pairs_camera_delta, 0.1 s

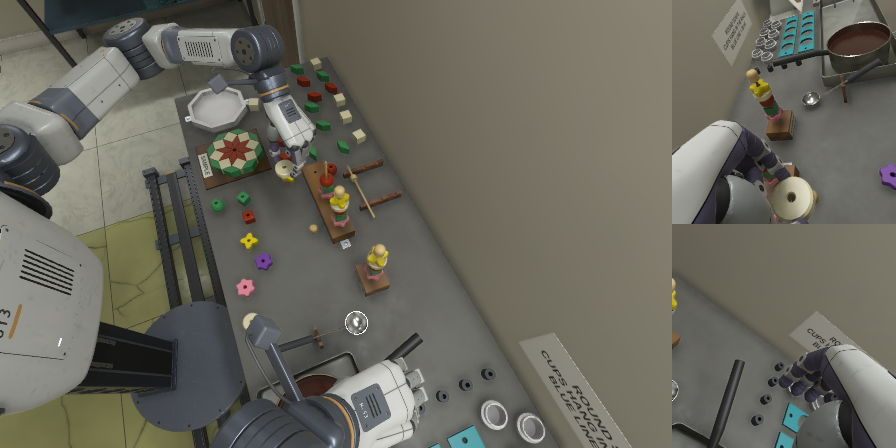R 44 221 443, 1 45 89, 93 -34 16, 70, tips 15 5 124, 21 89 126, 4 90 126, -12 90 121, -28 92 108. L -105 -121 691, -17 61 77, -73 -60 31, 23, tips 15 -19 125, 15 -69 125, 6 -44 67, -10 -41 59, -21 -41 53. Camera 773, -1 -45 -89

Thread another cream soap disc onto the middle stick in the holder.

R: position x=+0 y=+0 z=+0 rotation rx=+0.1 ry=+0.0 rz=+0.0 grip=+1 thumb thumb_x=+0 thumb_y=+0 thumb_z=+1 index index_x=+0 index_y=+0 index_z=+0 middle middle_x=+0 middle_y=+0 middle_z=+0 ring ring_x=+0 ring_y=+0 ring_z=+0 little little_x=+0 little_y=+0 little_z=+0 | L: position x=+49 y=-23 z=-1 rotation rx=+0.3 ry=-0.8 rz=-2.4 grip=-15 thumb thumb_x=+0 thumb_y=-7 thumb_z=-1 index index_x=+1 index_y=+7 index_z=-2 middle middle_x=+0 middle_y=+0 middle_z=+0 ring ring_x=+0 ring_y=+0 ring_z=+0 little little_x=+0 little_y=+0 little_z=+0
